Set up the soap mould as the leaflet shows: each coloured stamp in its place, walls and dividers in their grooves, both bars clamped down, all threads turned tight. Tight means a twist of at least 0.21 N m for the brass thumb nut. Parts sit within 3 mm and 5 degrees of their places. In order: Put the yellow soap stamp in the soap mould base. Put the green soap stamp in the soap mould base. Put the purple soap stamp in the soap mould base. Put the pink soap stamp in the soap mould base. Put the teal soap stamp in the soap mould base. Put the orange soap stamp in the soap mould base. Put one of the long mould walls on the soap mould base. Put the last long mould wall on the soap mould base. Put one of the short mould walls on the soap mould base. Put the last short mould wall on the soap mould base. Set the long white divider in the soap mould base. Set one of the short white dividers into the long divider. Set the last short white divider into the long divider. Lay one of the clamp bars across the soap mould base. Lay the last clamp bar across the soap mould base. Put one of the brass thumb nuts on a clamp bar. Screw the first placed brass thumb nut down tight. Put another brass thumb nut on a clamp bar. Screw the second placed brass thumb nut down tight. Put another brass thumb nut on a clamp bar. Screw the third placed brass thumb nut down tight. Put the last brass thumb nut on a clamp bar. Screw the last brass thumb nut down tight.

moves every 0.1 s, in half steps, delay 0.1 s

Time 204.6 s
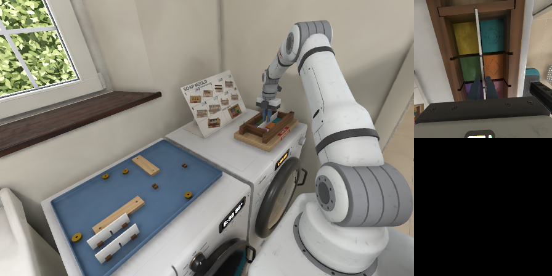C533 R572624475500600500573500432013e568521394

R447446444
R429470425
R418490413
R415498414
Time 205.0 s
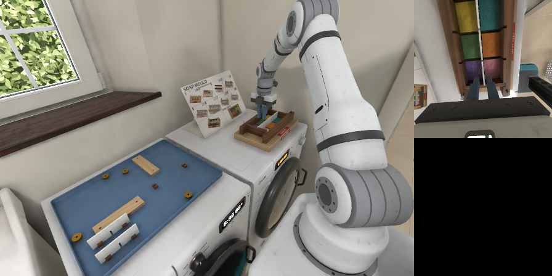C533 R560615464500600501573500432016e563509385

R417500412
R417500412
R417500412
R417500412
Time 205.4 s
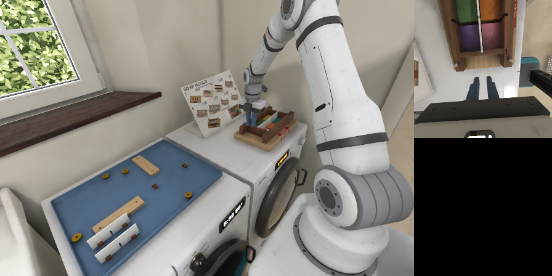C533 R543615446500600501573500432016e555500375

R417500415
R418500413
R418500413
R417502412
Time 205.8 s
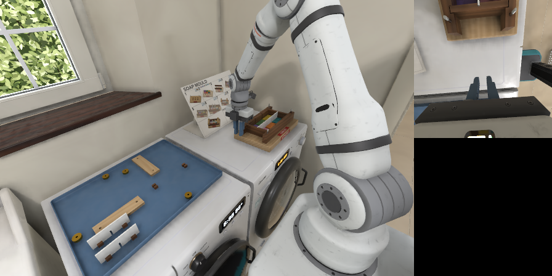C533 R526615429500600501573500432016e548493365

R415502414
R417500415
R417500415
R418500413
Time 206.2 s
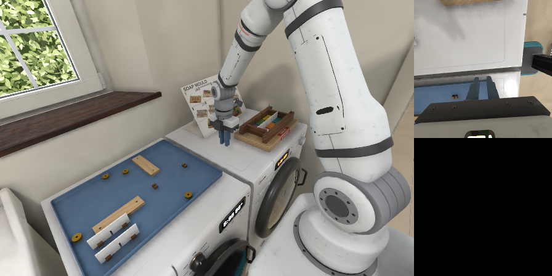C533 R509615411500600501573500432016e540490356

R417502412
R415500414
R417500415
R417500415
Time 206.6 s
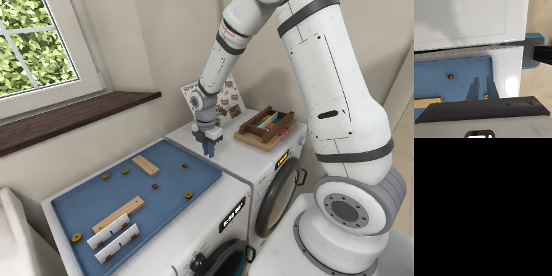C533 R492615394500600501573500432016e533488348

R417502415
R415502414500498500500
R415502414
R415502414
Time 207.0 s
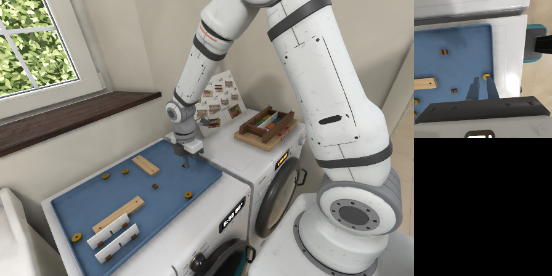C533 R475616376500600501574500432016e525488340

R417502415
R416500417
R416500417
R415502414
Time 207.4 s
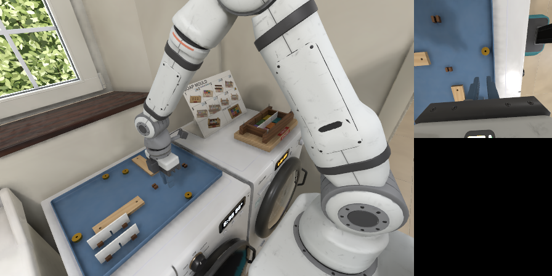C533 R457616359500600501574500432016e517490332

R415502414
R415502414
R416502417
R420506420
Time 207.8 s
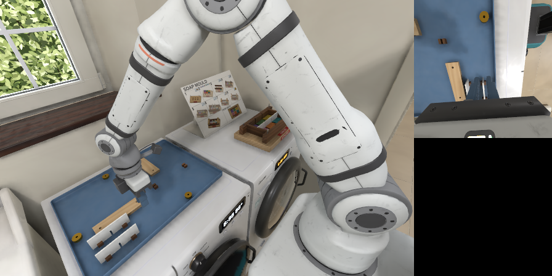C533 R440616341500600501574500432016e508494325

R434518432
R452530448
R473538473
R489540491
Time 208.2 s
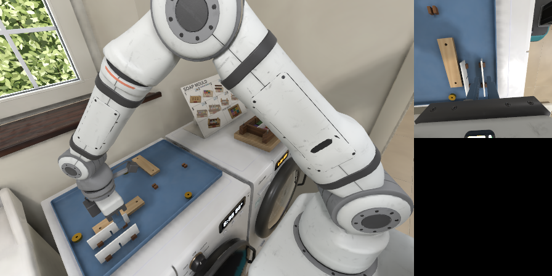C533 R428621329500600500574500432016e498500319

R500528500
hold
hold
hold
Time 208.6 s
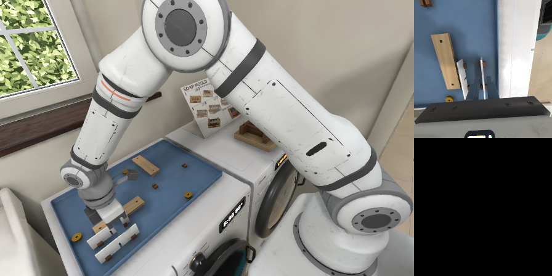C533 R427625328500600500574500432016e495504319

hold
R498514499
R494528498
R496540499
R498542499
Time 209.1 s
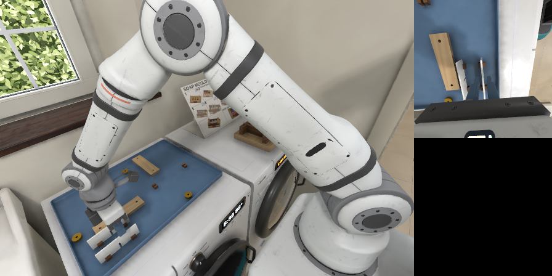C533 R427628328500600500574500432016e494505319

R503536500
R501528498
R500514500
hold
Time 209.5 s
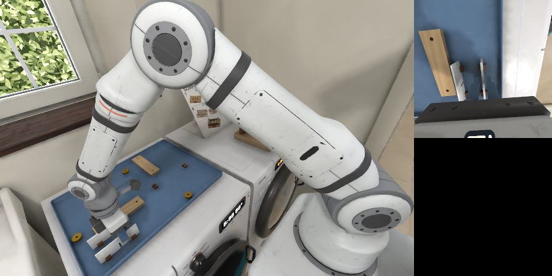C533 R427635328500600500574500432016e490509319

hold
R500500500500500500484
hold
hold
hold
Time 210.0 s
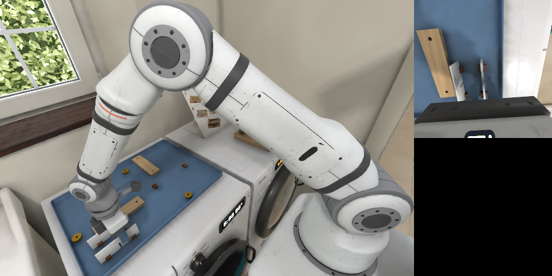C533 R427636328500600500574500432016e490509319

hold
hold
hold
hold
R500480500
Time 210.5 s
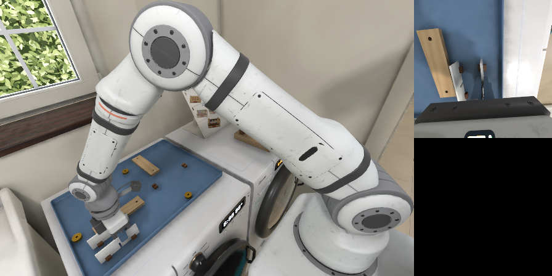C533 R427636328500600500574500432003e490509319

R500458500
R502438501
R505432504
R511432512500496500500
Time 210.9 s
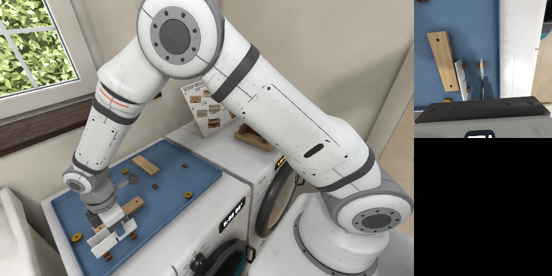C533 R427627328500600500574500432003e493506319

R522438523500492500500
R543452545500486500500
R563466566500480497500
R576480582498476499500
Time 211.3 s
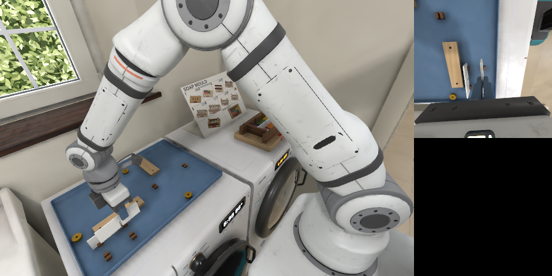C533 R433616335499600500578501438003e502498320

R580488585500474500500
R582494587500474500500
R582494587501474498500
R582494587501474498500
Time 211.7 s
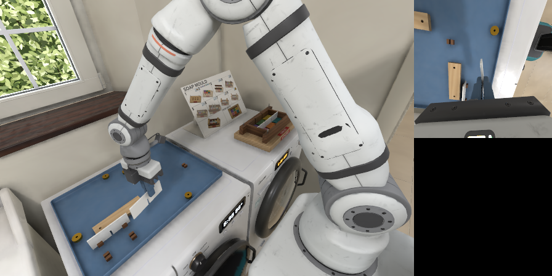C533 R449614352499600499588500453003e512492328

R582494587501474498500
R582494587500474500500
R582494587500474500500
R582494587500472500500
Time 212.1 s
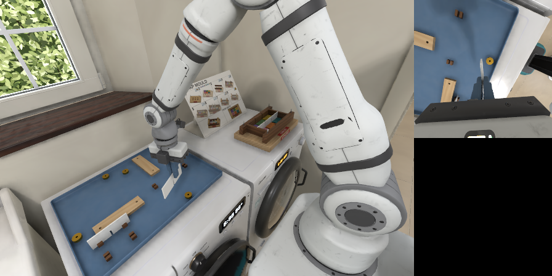C533 R466613370499600499595500470003e521488335

R582494587501472498500
R581494588501474498500
R581494588500474500500
R581494588500474500500
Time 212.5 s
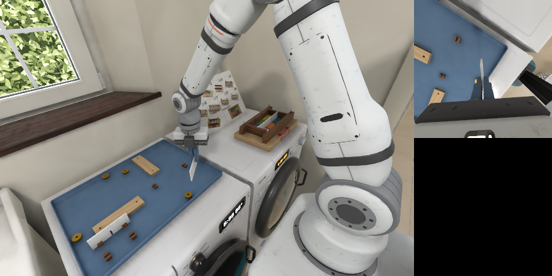C533 R483612387500600500599500488003e529487341

R582494587501474498500
R579494587501474498500
R579494587500474500500
R581496588502472501500
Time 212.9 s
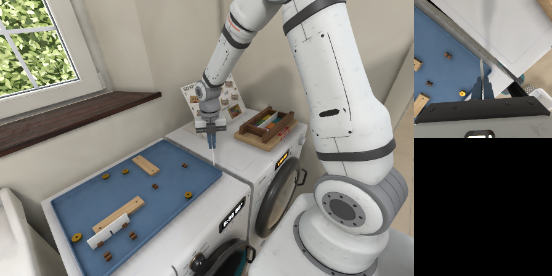C533 R499610404500600499600500507003e536487349

R582496589503472500500
R581494588501474498500
R581494588501474498500
R581496588500474500500
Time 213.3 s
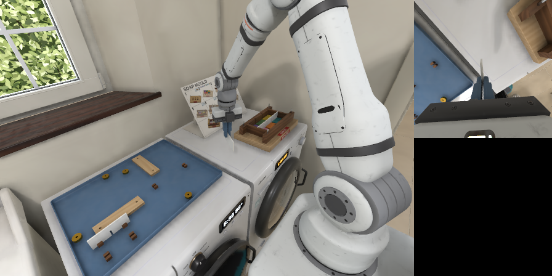C533 R516609422500600500597500526003e543489357

R581496588500474500500
R581494588500474500500
R581494588501474498500
R582494587501474498500
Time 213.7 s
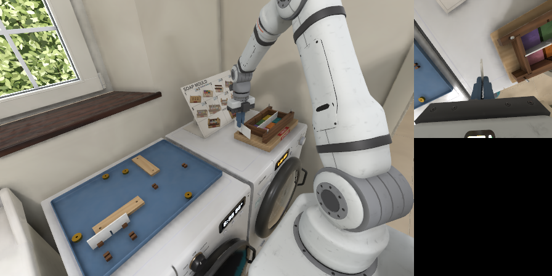C533 R533608440499600499590501543003e550494366

R582496587500474500500
R581496588502474501500
R581496588502474501500
R579496587501474498500
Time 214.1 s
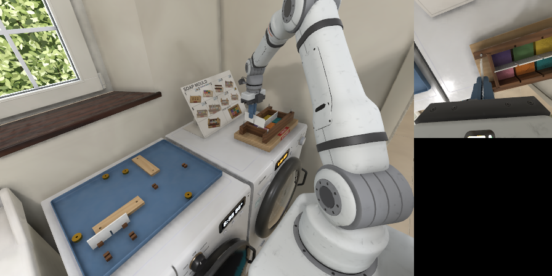C533 R550607458499600500581501559003e557501377

R577500583501474498500
R564512570501478498500
R548526552502484501500
R526538529
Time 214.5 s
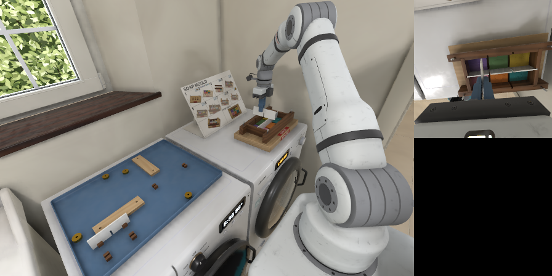C533 R564608473500600499570500572003e564511387

R510540510
R502526501
R501510498
hold
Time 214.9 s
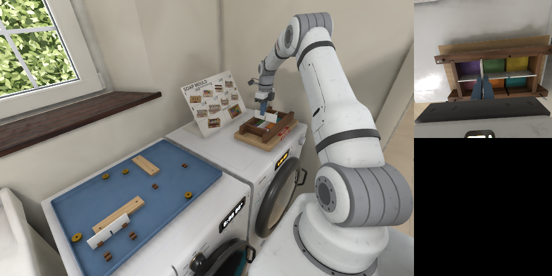C533 R566615475500600500568500573003e566517391

hold
hold
R497504500500498500500
R497508500
R497512500
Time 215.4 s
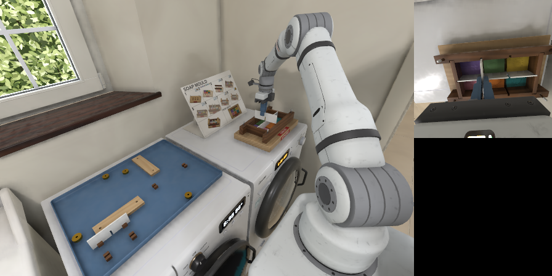C533 R566616475500600500568500573003e566517391

R500512500
R500512500
R500510500
hold
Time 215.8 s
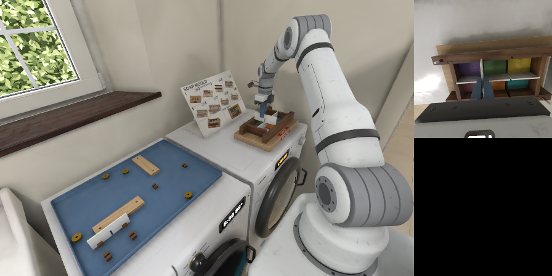C533 R566618475500600500568500574003e565518392

hold
hold
R500500500
R500502500
R500516500
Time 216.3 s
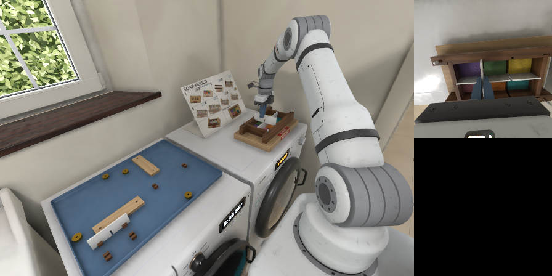C533 R566619475500600500568500574003e565518392

R501530498
R501540498
R500538500
R500530500
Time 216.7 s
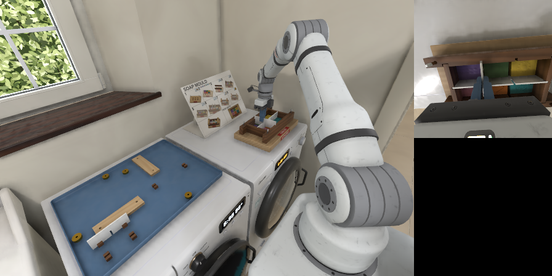C533 R566625475500600500568500574003e565521394

R500520500
hold
hold
R500502500498500499510
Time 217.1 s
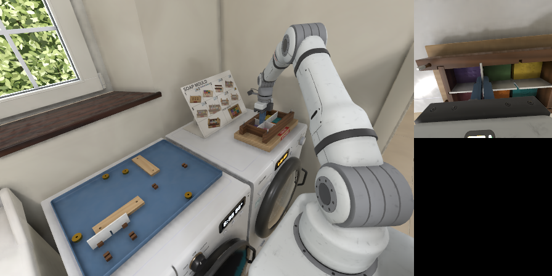C533 R566628475499600500568500574003e566523395

hold
hold
hold
hold
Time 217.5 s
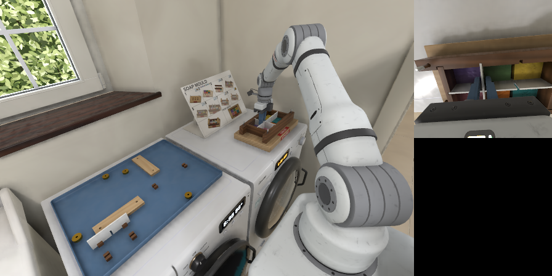C533 R566629475500600500568500574013e565523395

hold
R500480500
R497458497500500500503
R484436485500504500500
R467432468500510500500
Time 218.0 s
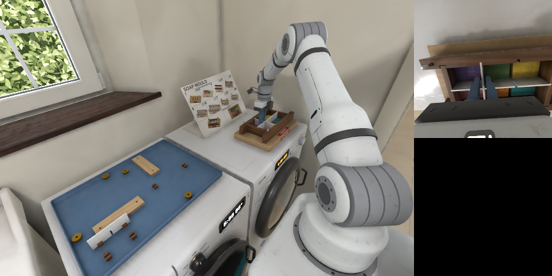C533 R566625475500600500568500574013e565521394

R442448448500518500500
R424472431500522500500
R415492421500524500500
R413498420500526500500
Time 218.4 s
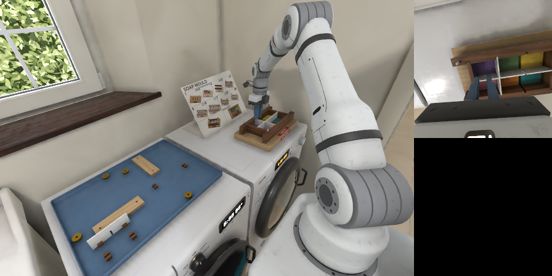C533 R556615466500600500575500566016e560510385

R413500420500526500500
R413500420498526499500
R413500420497526500500
R413500420499526502500
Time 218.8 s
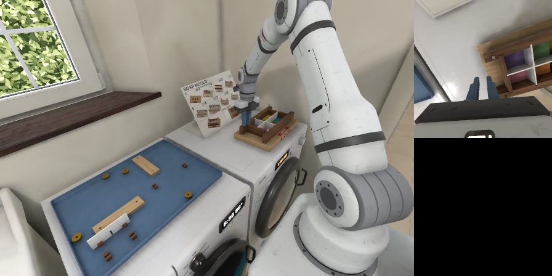C533 R538615450500600501586499551016e552501376

R413500420500524500500
R413500420500524500500
R413500420500526500500
R413502420499526502500
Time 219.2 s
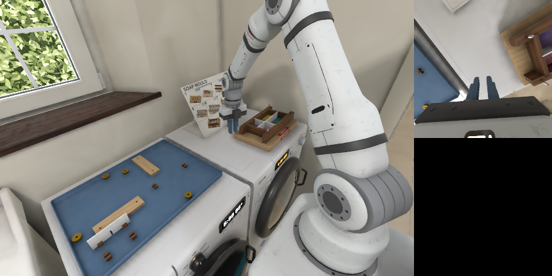C533 R520615434500600500594499535016e544496367

R413500420499526502500
R412500421500526500500
R412500421500526500500
R413502420500524500500
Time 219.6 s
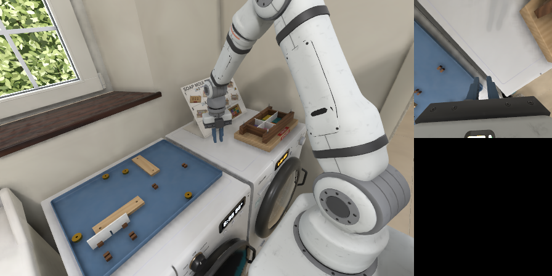C533 R502615418500600501599500517016e536493359

R415502421499524502500
R412500421499526502500
R412500421499526502500
R413502420500526500500
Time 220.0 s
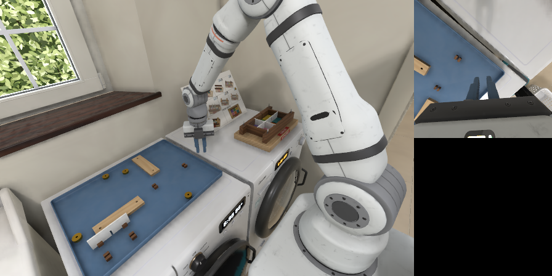C533 R484615402500600500600500500016e528492351

R413502420500526500500
R412502421500526500500
R412500421499526502500
R413502422499526502500
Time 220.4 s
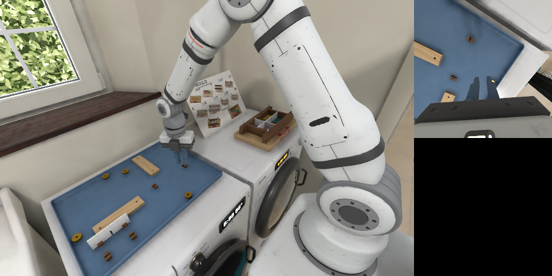C533 R466616385500600501598500481016e519493344

R415500421499524502500
R413502420500524500500
R410502420500526500500
R412502421500526500500
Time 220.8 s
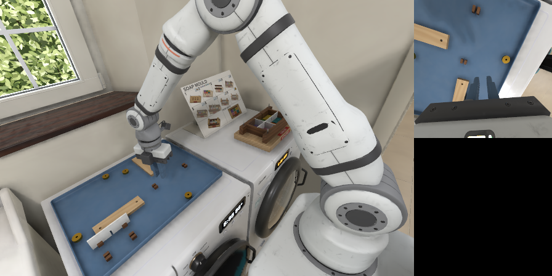C533 R448616369500600500593500464016e510496337

R412500421499526502500
R412500421499526502500
R413502422500526500500
R418508426500524500500
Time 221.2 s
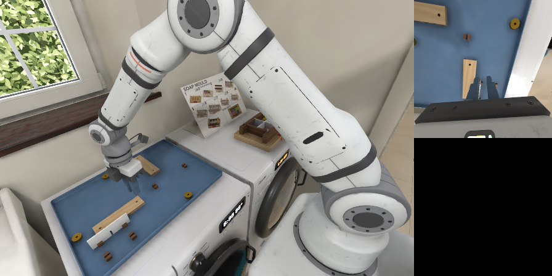C533 R430616353500600500585500448016e500501330

R432518438502518501500
R450530454500514503500
R473540476499508502500
R489540491
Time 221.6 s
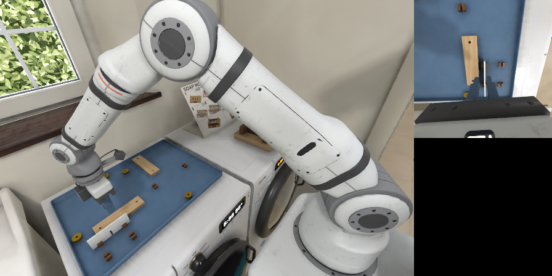C533 R416620340500600501577500436016e491509324

R500528500
hold
hold
hold
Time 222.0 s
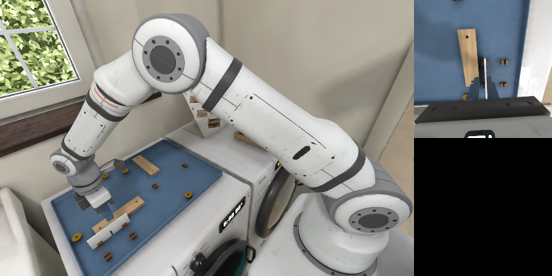C533 R414625339500600500576500435016e488512324

hold
R507510495500504500500
R509524492500508500500
R509538492
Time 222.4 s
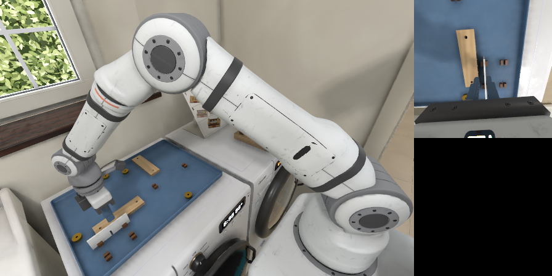C533 R415627339500600500575500434016e488512324

R503542497
R500538500
R500530500
R500516500
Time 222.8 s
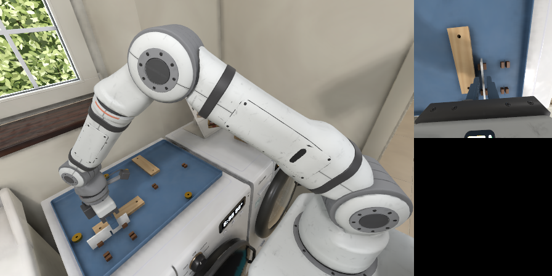C533 R416635338500600500574500433016e486515324

R500506500
hold
R501500498500500500484
hold
hold
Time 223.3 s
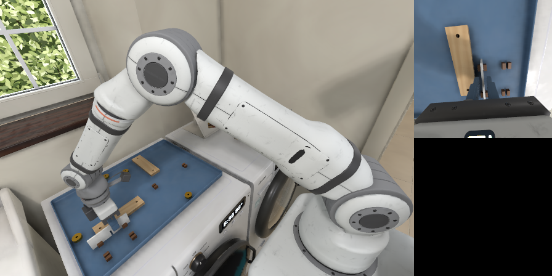C533 R416636338500600500574500433016e485517325

hold
hold
hold
hold
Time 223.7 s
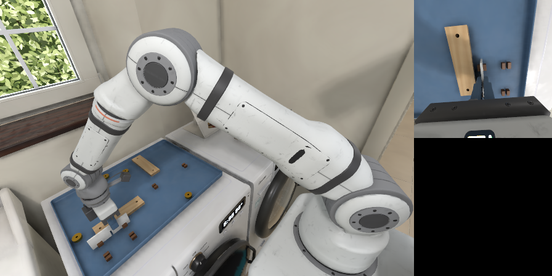C533 R416636338500600500574500433003e485517324

hold
R500478500
R502458501
R503438503
R506432505
R514432514500496500500
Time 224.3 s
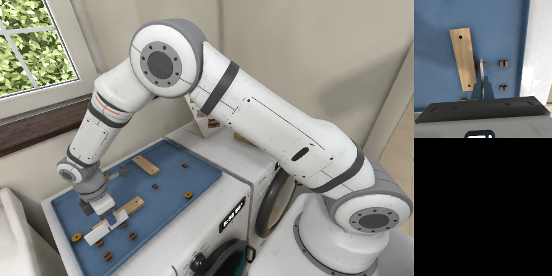C533 R416629338500600500574500433003e488513324

R529438528500492500500
R551454549500486500500
R571468565500480500500
R584480578500478500500
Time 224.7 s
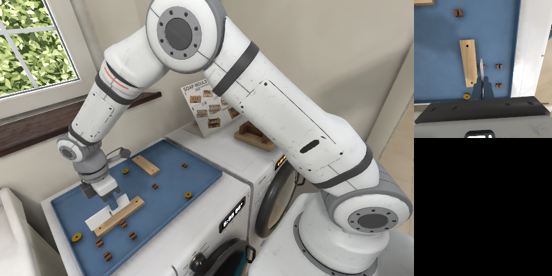C533 R422617344499600500577501437003e496504326

R588486582501476498500
R588490582500476497500
R587492580501476498500
R588490582500476500500
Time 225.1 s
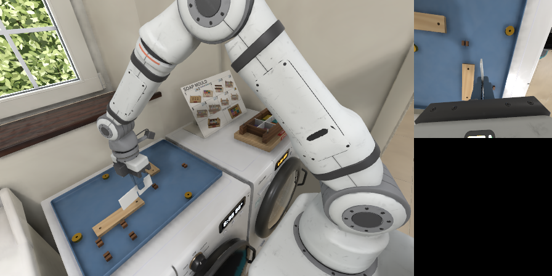C533 R439614360500600500587500450003e506497333

R588490582500476500500
R588490582500476500500
R588490582501476498500
R588490582501476498500
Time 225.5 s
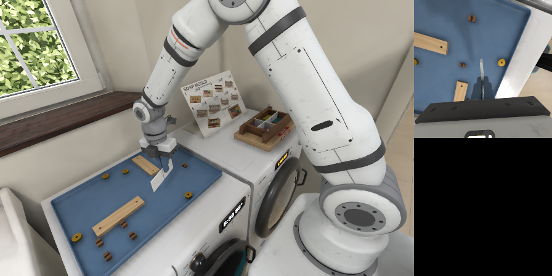C533 R457612376499600500594501466003e517492339

R586490582500476500500
R587492580500474500500
R587492583500474500500
R588490582501476498500
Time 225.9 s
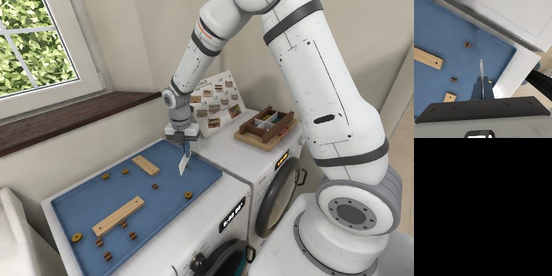C533 R475610393499600500598501483003e526490345

R588490582501476498500
R587490580501476498500
R587492583500476500500
R587492583500476500500
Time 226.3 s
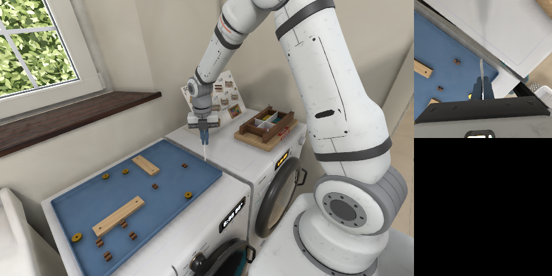C533 R493608409499600500600501500003e534489352

R587492583500476500500
R586490582501476498500
R586492582501476498500
R588492582501476498500
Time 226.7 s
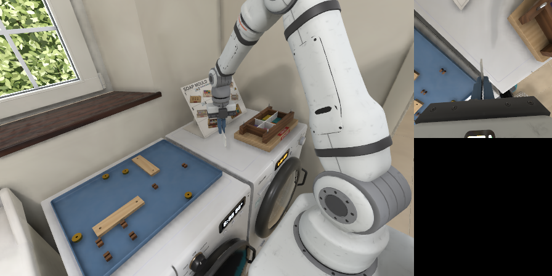C533 R511607426499600500599501517003e542491359

R587492583500476500500
R588490582500476500500
R587492583500476500500
R587492583501476498500
